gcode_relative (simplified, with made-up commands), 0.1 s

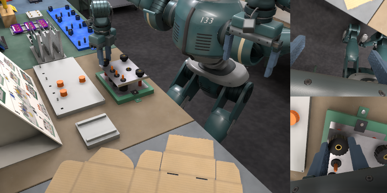R 364 -234 93, 0 0 -100, -98 -21 0, 32. L 309 319 283, 0 0 -100, 0 -100 0, 110. Base. Camera 958 594 657, -57 -57 -60, -71 70 0

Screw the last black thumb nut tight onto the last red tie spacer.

T1 G91 G1 X0.0 Y0.0 Z0.0 A0.0 B0.0 C-7.0 S21.4
